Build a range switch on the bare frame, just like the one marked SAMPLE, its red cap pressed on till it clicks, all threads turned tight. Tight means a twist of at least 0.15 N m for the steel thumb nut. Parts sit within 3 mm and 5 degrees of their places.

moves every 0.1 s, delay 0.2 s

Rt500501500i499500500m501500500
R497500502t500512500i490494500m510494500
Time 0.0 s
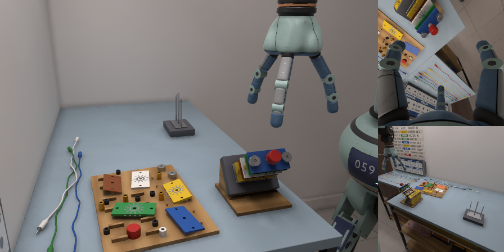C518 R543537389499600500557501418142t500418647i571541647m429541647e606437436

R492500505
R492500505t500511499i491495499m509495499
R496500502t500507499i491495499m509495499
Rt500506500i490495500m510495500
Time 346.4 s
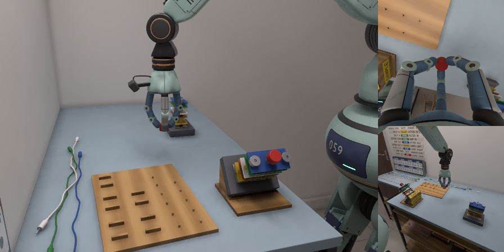C518 R484569473499600500488500599020t500483646i517510646m484509647e552453464

R507487564501503500500
R507487563500503500500
R507488562500503500500
R507488562501504500500
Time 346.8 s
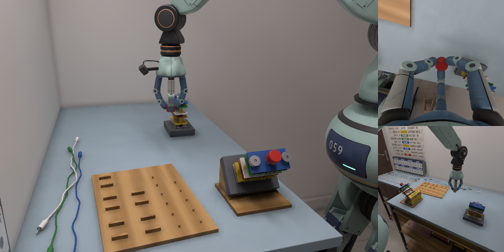C518 R487564498499600500492500600020t500483646i517510646m484509647e555452474

R507488561501504500500
R506489557501503500500
R505491549501502500500
R504497536501502500500
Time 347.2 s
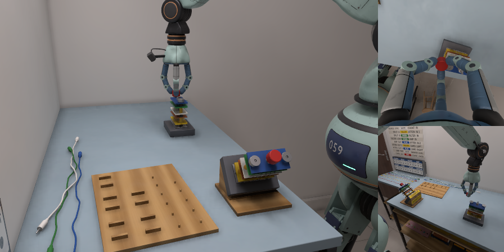C518 R490559525499600500498500600020t500483646i517510646m484509647e558454488

R503503524
R501503511
hold
hold
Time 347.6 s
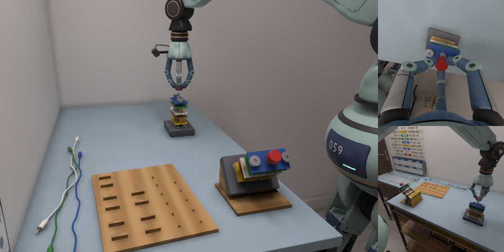C518 R491558539499600501500499600020t500483646i517510646m484509647e558458496

hold
R499504500
R499509500501500499500
R499511500i487494493
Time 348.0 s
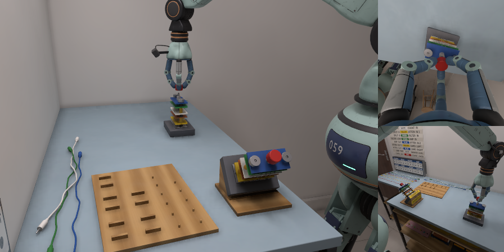C518 R491558539499600501500499600020t500483646i517510646m484509647e558458496

R500510500
R500506500
hold
hold
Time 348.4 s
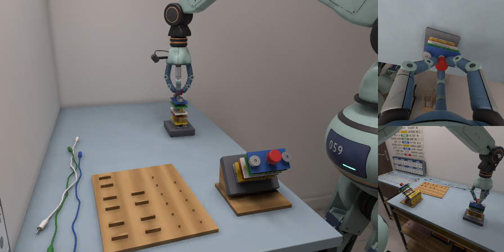C518 R491562539500600502500498600020t500483646i516510646m484509647e557461497

hold
hold
R500502500
R500504500
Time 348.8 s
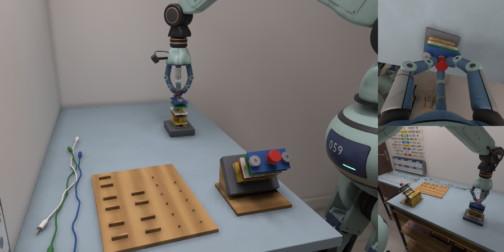C518 R491563539500600502500498600020t500483646i516510646m484509647e557461497

R500505500t500508496i488493494
R501506500
R501508500
R500509500
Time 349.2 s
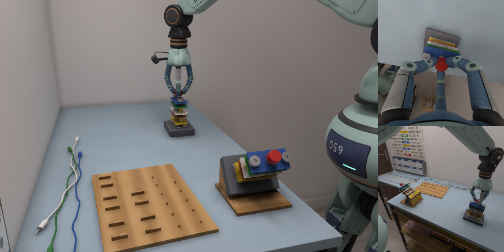C518 R491563540499600502500498600020t500483646i516510646m484509646e556461497

hold
hold
hold
R501506500
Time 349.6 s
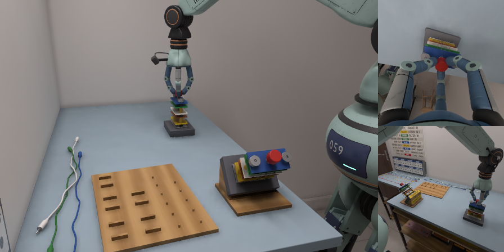C518 R491564540499600502500498600020t500483646i516510645m484509646e556461497

R501504500
R501502500
R501500500
R500499500
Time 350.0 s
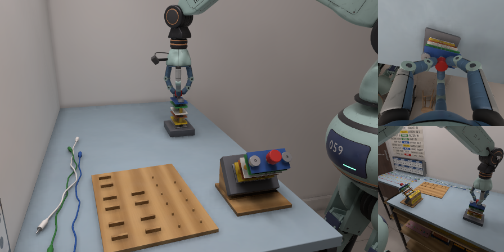C518 R491564540499600502500498600020t500483646i516510646m484509646e556461497

R500497500
hold
hold
Rt500507498i491495496m510496496
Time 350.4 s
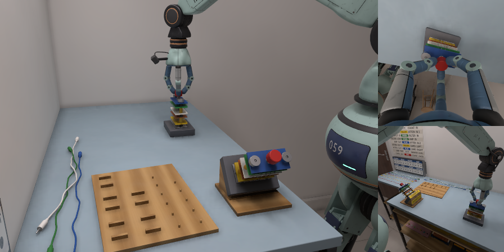C518 R491563540500600502500498600021t500483646i517510646m484509646e557461497

Rt500502499i497498499m503499499
Rt500499500i501501500m499500500
Rt500497500i503502500m497501500
Rt500495499i504502499m496502499
Rt500492500i506503500m494504500
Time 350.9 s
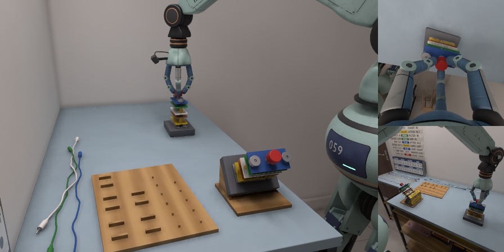C518 R491563540500600502500498600024t500481647i518511647m483510647e557461497

Rt500494500i504502500
hold
Rm499501500
hold
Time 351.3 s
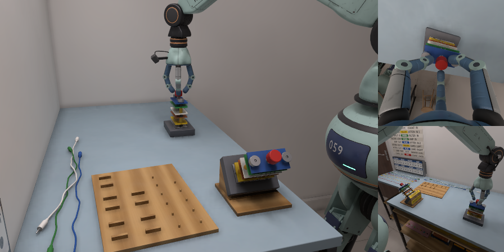C518 R491563540500600502500498600036t500474646i523513646m477513647e557461497

hold
R501488499t500489500i510506500m490506500
R502475499
R507466496
R513464492
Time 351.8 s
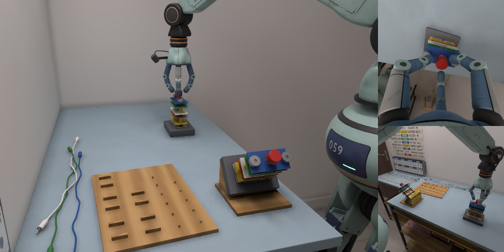C518 R491561539500600502500498600041t500471646i525514646m476514647e557460496

R520465488499500500500
R525469485498500499500t500499500
R522475487
R517482490
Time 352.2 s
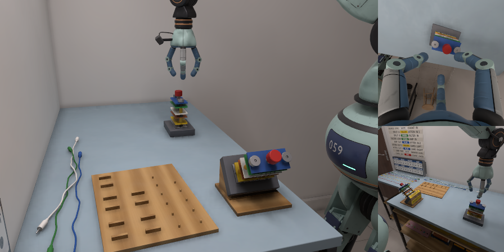C518 R496546536499600502500498600060t500463646i533519646m467519647e564449492

R509492495
R502498499499500500500
hold
hold
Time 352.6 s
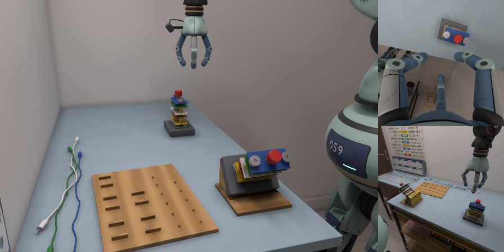C518 R504538532500600501500499600060t500462646i533519646m467519647e571440488

hold
hold
hold
hold
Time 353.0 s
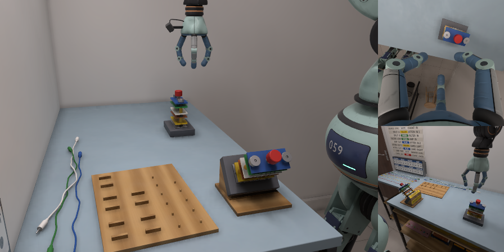C518 R504538532499600500500500600060t500462646i533519646m467519647e571441488

hold
hold
hold
hold
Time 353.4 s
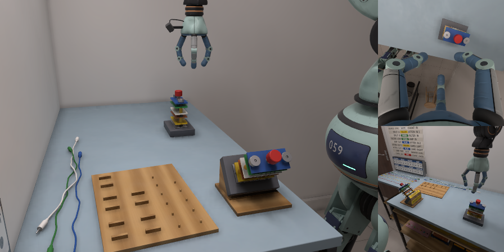C518 R504538532500600500500500600060t500462646i533519646m467519647e571441488

hold
hold
hold
hold
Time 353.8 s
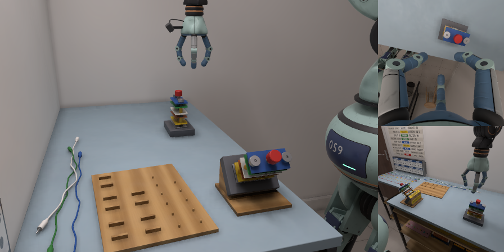C518 R504538532500600500500500600060t500462646i533519646m467519647e571441488

done
